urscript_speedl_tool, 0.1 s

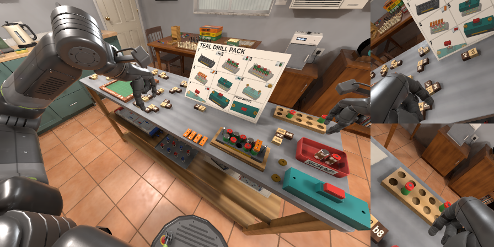R 477 331 281, 0 100 -1, 51 1 86, 19, tips 15 23 125, 15 71 125, 6 43 74, -10 40 66, -21 39 59. L -134 246 345, 1 100 0, -31 0 -95, 39, tips 15 -9 124, 15 -84 125, 6 -43 74, -10 -40 66, -21 -39 60. Base. Head 18 40. Camera 416, -3 73 68, 100 4 0

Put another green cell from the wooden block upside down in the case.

speedl(in_tool([0.100, 0.203, 0.013, -0.05, 0.00, -0.28]), a=5) # right
rq_move(206) # right
set_thumb([0.000, 0.000, 0.000]) # right
set_index([0.000, 0.000, 0.000]) # right
set_middle([0.000, 0.000, 0.000]) # right
set_ring([0.000, 0.000, 0.000]) # right
set_little([0.000, 0.000, 0.000]) # right
speedl(in_tool([-0.001, -0.003, 0.002, 0.00, 0.00, 0.00]), a=5) # left
rq_move(151) # left
set_thumb([0.000, 0.000, 0.000]) # left
set_index([0.000, 0.000, 0.000]) # left
set_middle([0.000, 0.000, 0.000]) # left
set_ring([0.000, 0.000, 0.000]) # left
set_little([0.000, 0.000, 0.000]) # left
set_base([0.000, 0.000, 0.00])
set_head([0.00, 0.00])
